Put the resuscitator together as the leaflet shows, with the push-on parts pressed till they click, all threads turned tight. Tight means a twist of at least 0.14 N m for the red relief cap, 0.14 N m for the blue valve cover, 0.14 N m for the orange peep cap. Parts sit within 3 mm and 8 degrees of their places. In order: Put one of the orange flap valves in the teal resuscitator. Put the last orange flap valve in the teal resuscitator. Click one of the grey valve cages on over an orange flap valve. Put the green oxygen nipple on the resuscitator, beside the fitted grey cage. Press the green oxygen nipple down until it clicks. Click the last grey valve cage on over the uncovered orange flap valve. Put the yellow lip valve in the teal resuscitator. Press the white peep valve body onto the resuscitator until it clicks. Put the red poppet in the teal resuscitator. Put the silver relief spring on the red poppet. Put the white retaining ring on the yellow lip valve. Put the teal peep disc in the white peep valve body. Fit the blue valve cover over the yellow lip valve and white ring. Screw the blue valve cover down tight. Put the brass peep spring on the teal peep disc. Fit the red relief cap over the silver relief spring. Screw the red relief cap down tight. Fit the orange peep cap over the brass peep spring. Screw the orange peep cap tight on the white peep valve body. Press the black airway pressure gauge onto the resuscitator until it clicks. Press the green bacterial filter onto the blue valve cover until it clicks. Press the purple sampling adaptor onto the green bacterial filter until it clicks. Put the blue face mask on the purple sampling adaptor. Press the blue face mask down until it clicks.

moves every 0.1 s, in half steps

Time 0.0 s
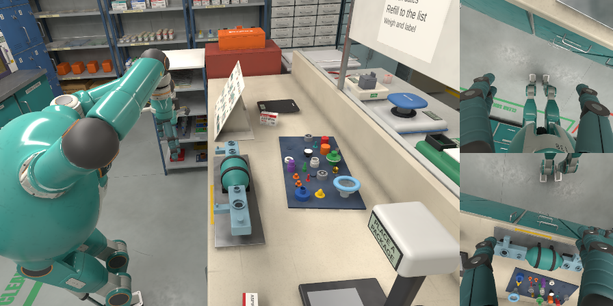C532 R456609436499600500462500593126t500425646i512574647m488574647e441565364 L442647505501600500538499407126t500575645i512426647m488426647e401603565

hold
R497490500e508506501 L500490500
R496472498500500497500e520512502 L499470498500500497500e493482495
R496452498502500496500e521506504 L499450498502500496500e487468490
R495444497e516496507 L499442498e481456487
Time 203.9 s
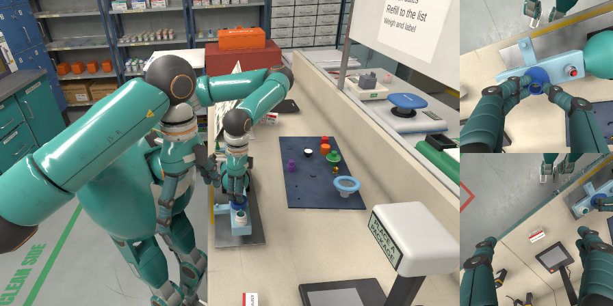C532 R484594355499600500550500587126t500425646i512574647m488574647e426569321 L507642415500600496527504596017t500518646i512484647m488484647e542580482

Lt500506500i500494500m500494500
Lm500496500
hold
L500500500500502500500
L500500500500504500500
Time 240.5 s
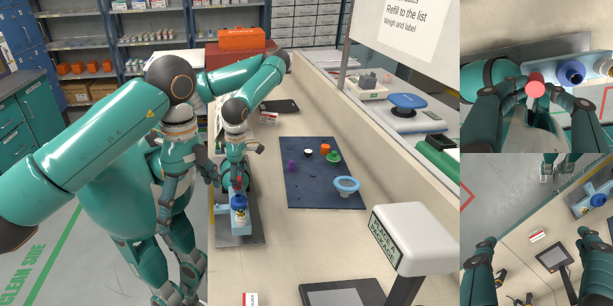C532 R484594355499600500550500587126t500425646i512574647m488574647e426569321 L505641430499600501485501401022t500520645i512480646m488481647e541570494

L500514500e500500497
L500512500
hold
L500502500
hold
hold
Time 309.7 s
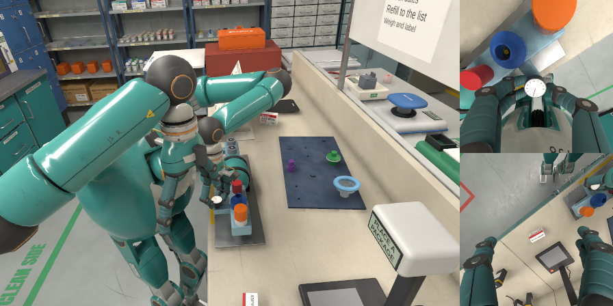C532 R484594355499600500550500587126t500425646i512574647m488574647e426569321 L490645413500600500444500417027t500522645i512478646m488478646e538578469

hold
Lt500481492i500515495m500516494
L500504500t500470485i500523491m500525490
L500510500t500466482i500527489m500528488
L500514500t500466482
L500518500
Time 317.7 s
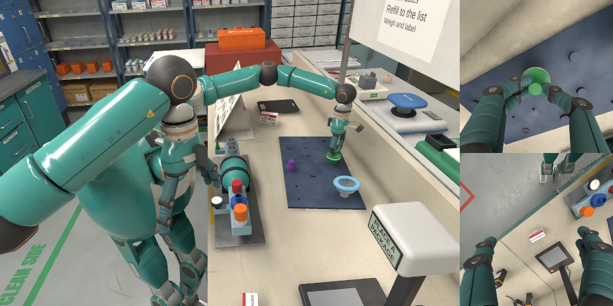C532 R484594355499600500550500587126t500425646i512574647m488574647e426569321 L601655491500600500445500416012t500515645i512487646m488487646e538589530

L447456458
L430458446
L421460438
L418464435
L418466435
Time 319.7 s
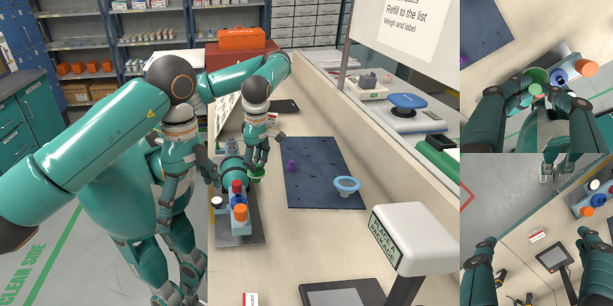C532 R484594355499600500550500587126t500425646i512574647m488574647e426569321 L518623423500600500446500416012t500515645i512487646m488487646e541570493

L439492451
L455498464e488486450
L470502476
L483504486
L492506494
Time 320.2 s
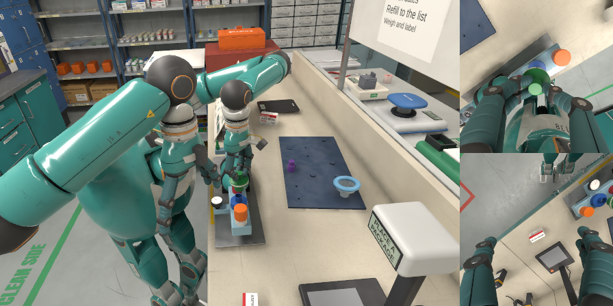C532 R484594355499600500550500587126t500425646i512574647m488574647e426569321 L507622414500600500446500416012t500515645i512487646m488487646e539568481

L497504497
hold
hold
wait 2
L501508502
L500516503503500500500
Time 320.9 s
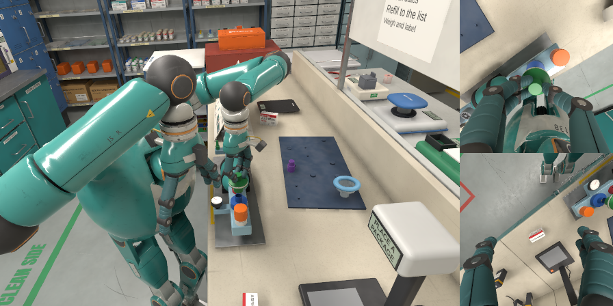C532 R484594355499600500550500587126t500425646i512574647m488574647e426569321 L506623414500600500446500416012t500515645i512487646m488487646e539569481

L498520501
L500520500
L500520500
L500518500
L500518500
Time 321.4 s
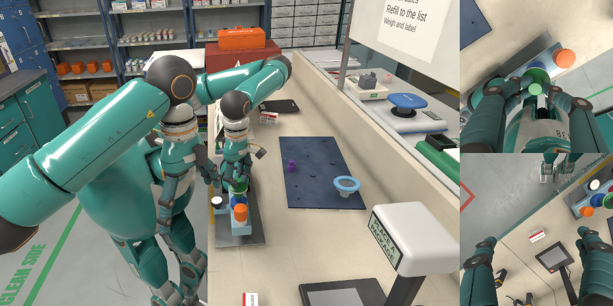C532 R484594355499600500550500587126t500425646i512574647m488574647e426569321 L506629414500600501446501416012t500515645i512487646m488487646e540571480

L500518500
L500516500
L500512500
L500506500
L500502500
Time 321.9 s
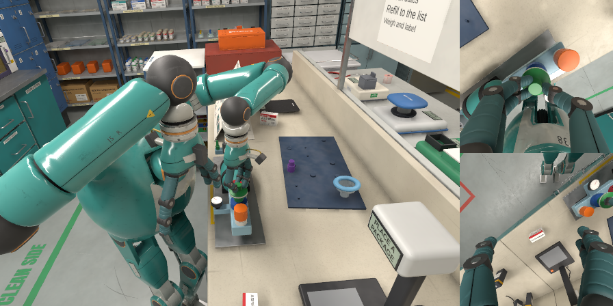C532 R484594355499600500550500587126t500425646i512574647m488574647e426569321 L506633414500600501446501416012t500515645i512487646m488487646e540573479

hold
hold
L500502500t500478489i500518492m500518492
L500508500t500468481i500526487m500526487
L500514500t500468480i500526486m500527486
L500514500t500468480i500526486
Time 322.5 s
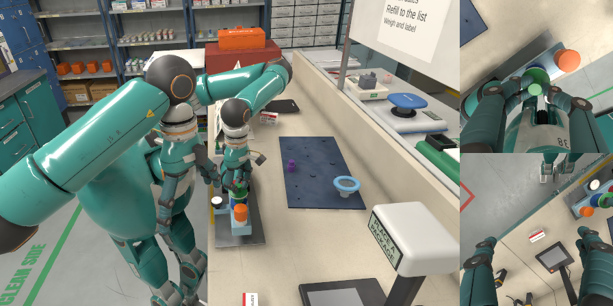C532 R484594355499600500550500587126t500425646i512574647m488574647e426569321 L506634414500600501446501416010t500514644i512487646m488487646e540574479

L500518500
L501524502
L501526502503500500500
L501528502
hold
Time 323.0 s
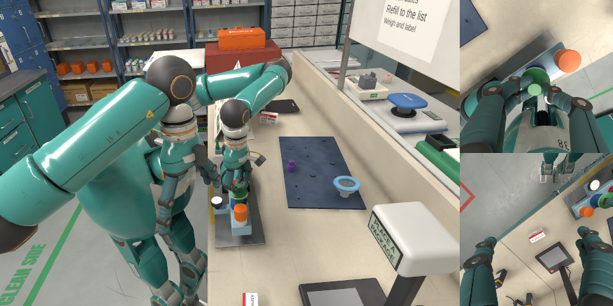C532 R484594355499600500550500587126t500425646i512574647m488574647e426569321 L506634414500600501446501416010t500514644i512487645m488487646e540574479

hold
L501512502
L501498502
L501496502
hold
hold
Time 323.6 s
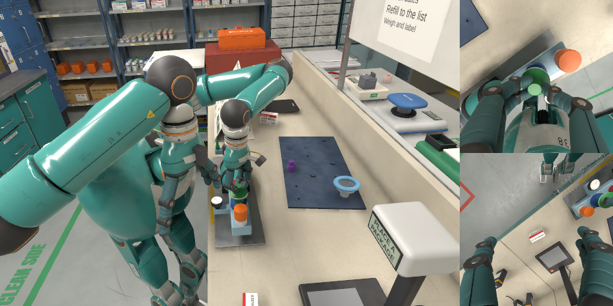C532 R484594355499600500550500587126t500425646i512574647m488574647e426569321 L506634414500600502446502416010t500514644i512487645m488487646e540574479

hold
Lt500476487i500520491m500521491
L501498502500498500500t500491497i500507498m500507498
Lt500501500i500499500m500499500
Lt500502500i500498500m500498500
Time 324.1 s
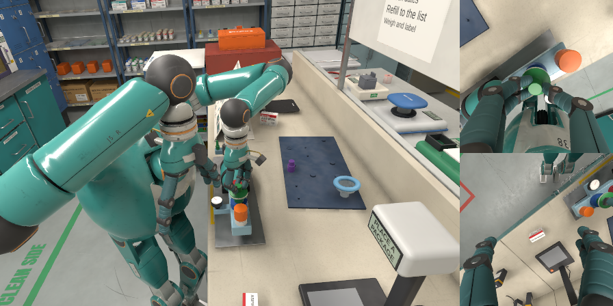C532 R484594355499600500550500587126t500425646i512574647m488574647e426569321 L506634414500600502446502416013t500516645i512486646m488486646e540574479

Lt500502499i500497499m500497499
L500502500t500502499i500496499m500496499
Lt500502499i500497500m500497500
hold
L500498500t500501501i500498501m500497501
L500484500497500500500t500502501i500498500
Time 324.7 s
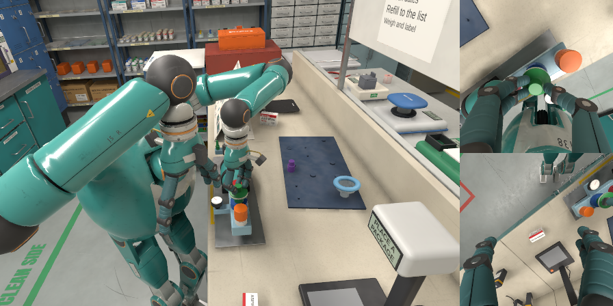C532 R484594355499600500550500587126t500425646i512574647m488574647e426569321 L506634414500600502447502416021t500519644i512482646m488482646e540574479

L504470505496502501500t500502501i500497500
L520460528497512503500t500502501i500498501
L539458551498524501500t500505501i500495501m500495500
L553476568500532500500
L561498577500536500500t500504500i500496500
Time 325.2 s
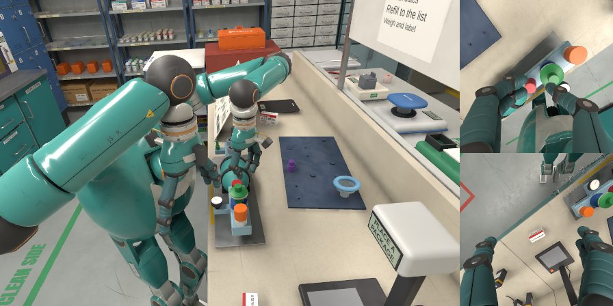C532 R484594355499600500550500587126t500425646i512574647m488574647e426569321 L512625421500600499437499423029t500524645i512478647m488478647e542572492

L564514582501538502500i500498500
L563518580500540500500e496516599
L560524580500540500500e488514595
L562528581502540499500e482516595
L562532581502538499500
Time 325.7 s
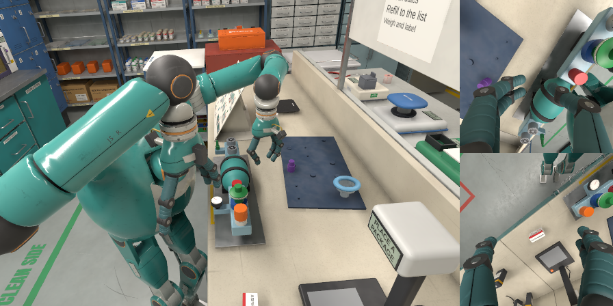C532 R484594355499600500550500587126t500425646i512574647m488574647e426569321 L528629443500600500414499449034t500526645i512475647m488475647e540577519

L563536580501538502500
L563538580501540502500
L563540580500540500500
L560542580500540500500
L559544578500538500500
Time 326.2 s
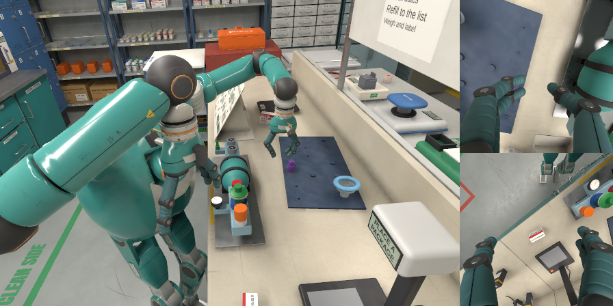C532 R484594355499600500550500587126t500425646i512574647m488574647e426569321 L546640468499600500401499487034t500526645i512475647m488475647e531581540

L555546571500534500500
L548544562500530500500
L534536545500524500500
L523526528499516498500
L511518514
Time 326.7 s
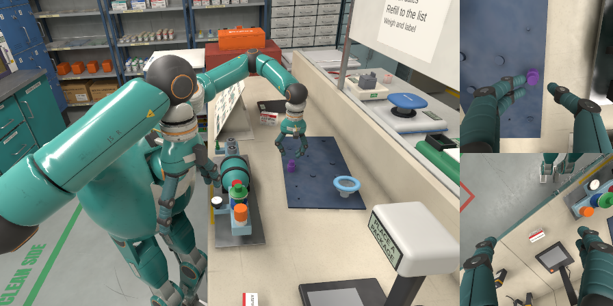C532 R484594355499600500550500587126t500425646i512574647m488574647e426569321 L557651482499600500401499511034t500526645i512475647m488475647e525582548

L505512506502502499500
hold
L500504500
hold
hold
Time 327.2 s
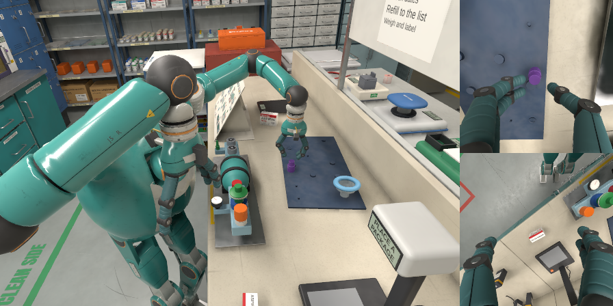C532 R484594355499600500550500587126t500425646i512574647m488574647e426569321 L558652483500600501401500512034t500526645i512475647m488475647e525582548

hold
L502514499498500501500
L503528500e503502497
L503542500
L502548499t500496500i500505500m500504500
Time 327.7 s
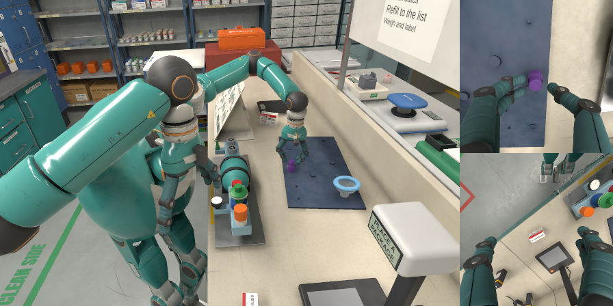C532 R484594355499600500550500587126t500425646i512574647m488574647e426569321 L559659483499600500401499512034t500526645i512475647m488475647e526583548

L500544500t500495500m500505500
L500534500i500505500m500505500
L500518500t500495500i500505500m500505500
L500508500t500496500i500505500m500505500
Lt500501500i500505500m500502500
Lt500497499i500503499m500503499
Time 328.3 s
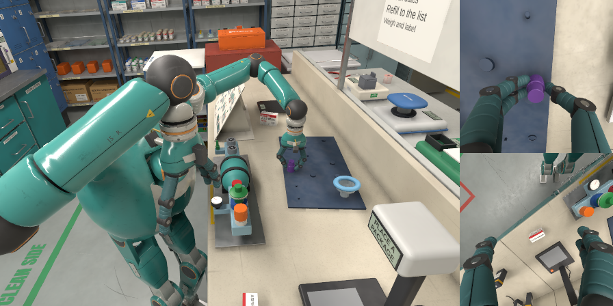C532 R484594355499600500550500587126t500425646i512574647m488574647e426569321 L559665483500600500401500512023t500521646i512482647m488481647e527586547

Lt500490496i500506497m500507497
Lt500487495i500507497m500508497
Lt500488496
Li500507498
L500496500i500508498
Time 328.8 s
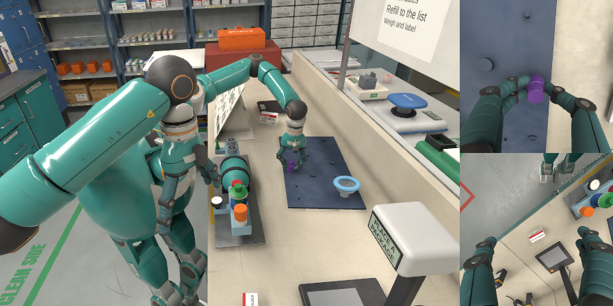C532 R484594355499600500550500587126t500425646i512574647m488574647e426569321 L559665483499600500401500512020t500520645i512483646m488482646e527586547

L500484500i500508497m500508497
L496470495499500498500
L480454472t500488496i500509497m500509497
L461442449
L448440434
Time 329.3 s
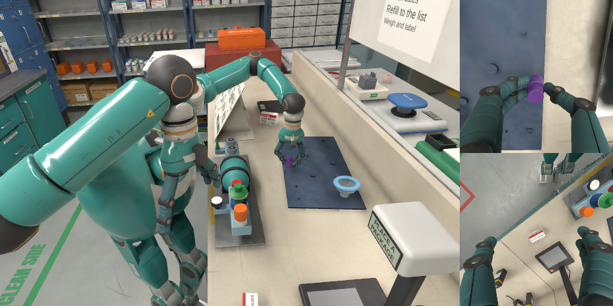C532 R484594355499600500550500587126t500425646i512574647m488574647e426569321 L554656477500600499401500512020t500519645i512483646m488482646e528584546

L443444428m500510497
L441446424t500487495e531490449
L439448423i500510497
L438448421
L438454421t500486495i500510496m500511496
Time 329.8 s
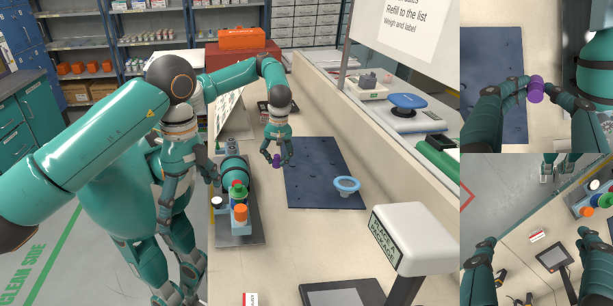C532 R484594355499600500550500587126t500425646i512574647m488574647e426569321 L539642457500600499401500512020t500519645i512483646m488482646e536582532

L440452420500500500500
L440454420i500511496e525480407
L437454420500500500500t500485494
L437456420m500512496
L437460420
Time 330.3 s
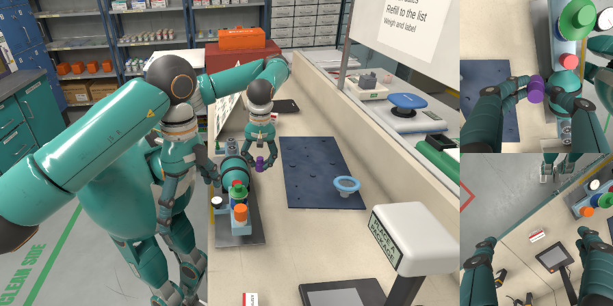C532 R484594355499600500550500587126t500425646i512574647m488574647e426569321 L522629435501600500401501512020t500519645i512483646m488482646e543577506

L437462420
L442468426
L451476437e485476422
L465486454
L476494468
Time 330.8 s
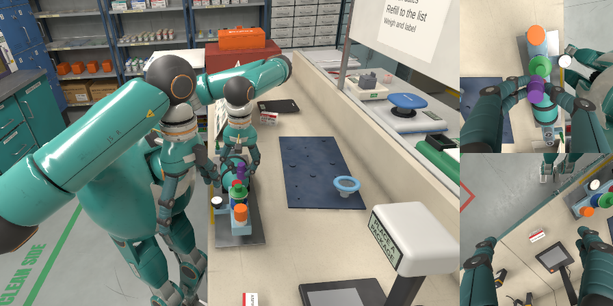C532 R484594355499600500550500587126t500425646i512574647m488574647e426569322 L508621417500600500401500512020t500519645i512483646m488482646e540572484

L485502481
L492504491
L497504497
hold
hold
hold
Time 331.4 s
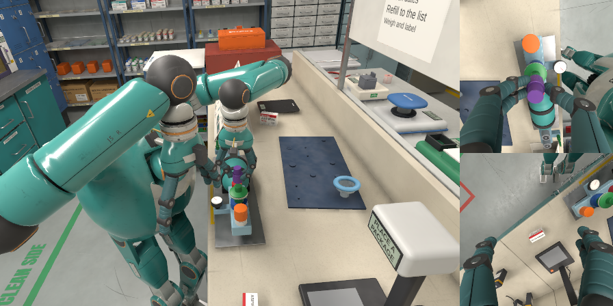C532 R484594355499600500550500587126t500425646i512574647m488574647e426569321 L506622414500600500401500512020t500519645i512483646m488482646e540572480

hold
L500510500
L500518500
L500522500
L500522500
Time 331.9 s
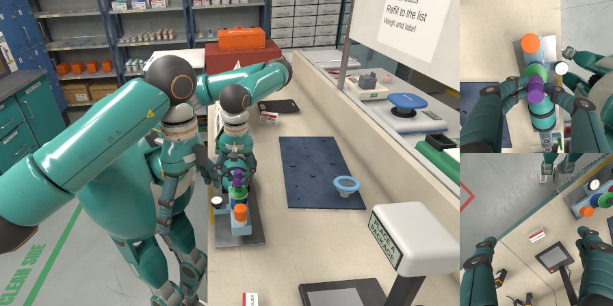C532 R484594355499600500550500587126t500425646i512574647m488574647e426569321 L506626414500600500401500512020t500519645i512483646m488482646e540574480

L500520500
L500518500
L500518500
L500516500
L500514500
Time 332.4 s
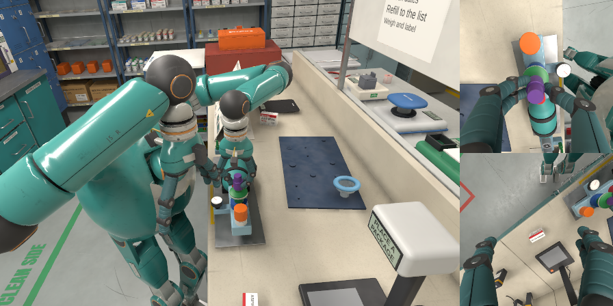C532 R484594355499600500550500587126t500425646i512574647m488574647e426569322 L506629414500600499401500512019t500519645i512483646m488482646e541576480

hold
hold
hold
L500504500t500482493i500514495m500515495
L500510500t500471485i500523490m500523490
L500516500t500467482i500526488m500527488
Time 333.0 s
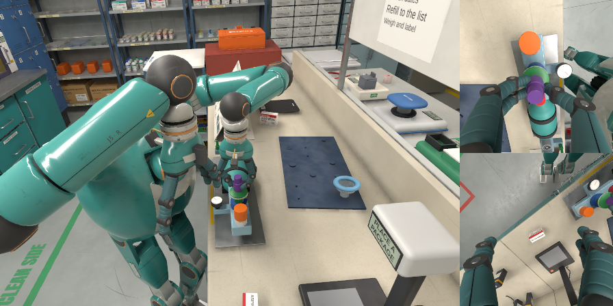C532 R484594355499600500550500587126t500425646i512574647m488574647e426569322 L506630414500600499401500512018t500518644i512484646m488482646e541577480

L500520500
L501522502t500468482i500526488
L501524502
L501526502
L501526502
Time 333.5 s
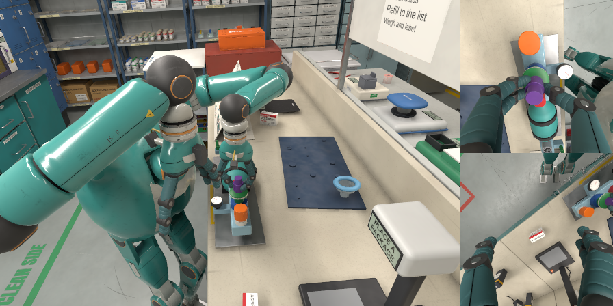C532 R484594355499600500550500587126t500425646i512574647m488574647e426569322 L506632414500600499401501512017t500517644i512484646m488482646e541577480

L501526502
hold
hold
L501504502
L501492502
L502492499
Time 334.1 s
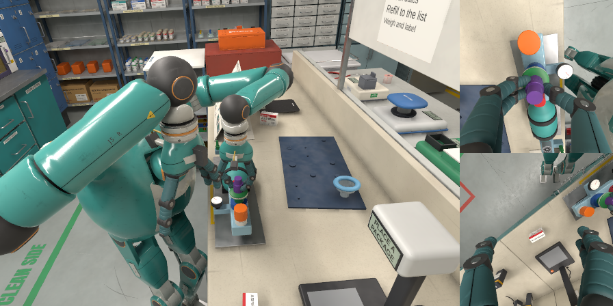C532 R484594355499600501550500587126t500425646i512574647m488574647e426569321 L506632414500600500401500512018t500517644i512483646m488482646e541578480

hold
hold
hold
L501496502500498500500t500475488i500521491m500521491
Lt500491497i500507498m500508498
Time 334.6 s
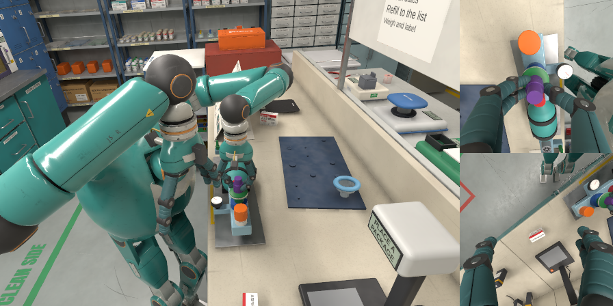C532 R484594355499600500550500587126t500425646i512574647m488574647e426569322 L506632414500600500401500511018t500517644i512483646m488482646e541578480

Lt500501500i500499500m500499500
Lt500502500i500498500m500498500
Lt500502499i500497499m500497499
L500500500t500503499i500496499m500496499
Lt500505500i500494500m500495500
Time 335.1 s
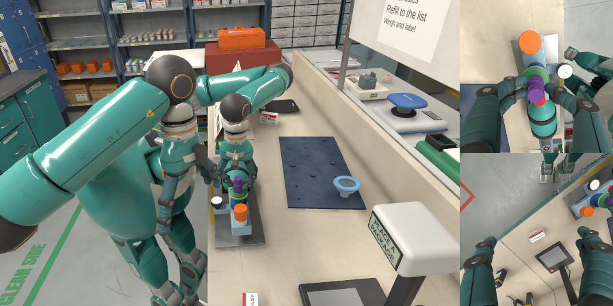C532 R484594355499600500550500587126t500425646i512574647m488574647e426569322 L506631414500600499401500511027t500522644i512479646m488478646e541577480

Lt500505501
Lt500503501
Lt500501501
L500494500
L500478500
L507456502500496500500
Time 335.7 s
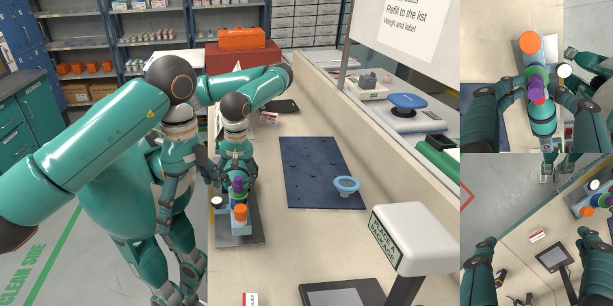C532 R484594355499600500550500587126t500425646i512574647m488574647e426569321 L506629414500600500401500511034t500526645i512475646m488475646e541576480

L517436505500492500500
L534438511500482500500t500509500i500491500m500491500
L558464517500472500500t500518500i500483500m500483500
L573492523500464500500t500524500i500476500m500476500
L576506523500462500500t500520500i500480500m500480500
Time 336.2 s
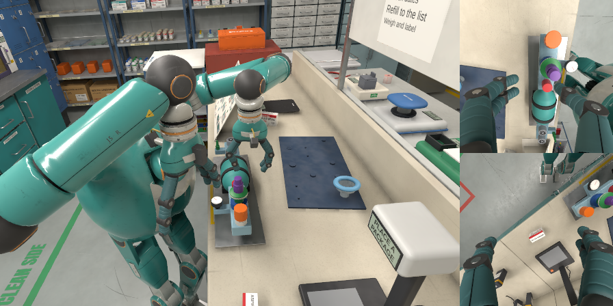C532 R484594355499600500550500587126t500425646i512574647m488574647e426569321 L517618418500600499400500491065t500542646i512460647m488460647e541572488

L576510523502462499500
L576512523502462499500
L576516523500462500500
L577518525500462500500
L576520523502462499500e501504530
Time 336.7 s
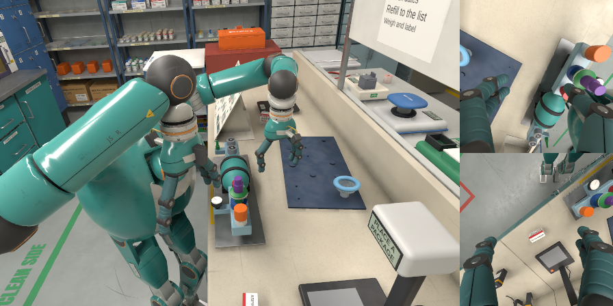C532 R484594355499600500550500587126t500425646i512574647m488574647e426569321 L538621425500600500410500457089t500554645i512448647m488448647e542575498

L576522523502462499500
L575522522499462498500
L576522523499462498500
L576524523500462500500
L576526523500462500500
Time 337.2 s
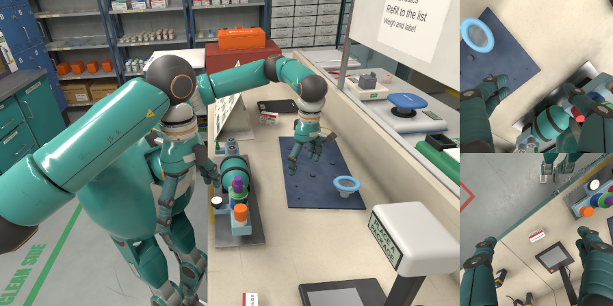C532 R484594355499600500550500587126t500425646i512574647m488574647e426569321 L558627431500600500430499428089t500554645i512448647m488448647e543577504

L576528523500462497500
L576530523500464497500
L576530523500464500500
L576532523500462500500
L575534522502462499500
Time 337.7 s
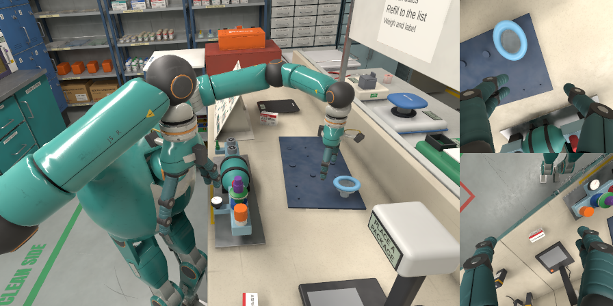C532 R484594355499600500550500587126t500425646i512574647m488574647e426569321 L579635438499600500460499409089t500554645i512448647m488448647e544582504

L575536522500462497500
L569538521499464498500
L562538519500470500500
L550536516502476499500
L534530511500484497500
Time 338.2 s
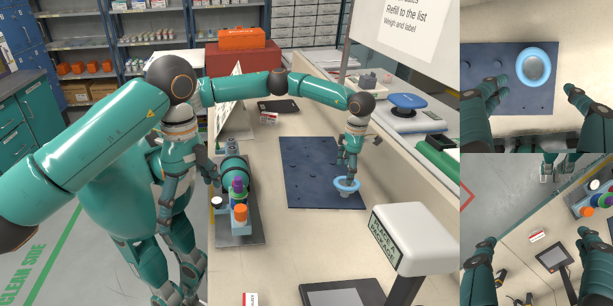C532 R484594355499600500550500587126t500425646i512574647m488574647e426569321 L596645444499600500489500401089t500554645i512448647m488448647e545588498

L519522505499490498500
L510516502
L503510500500498500500
hold
L500502500
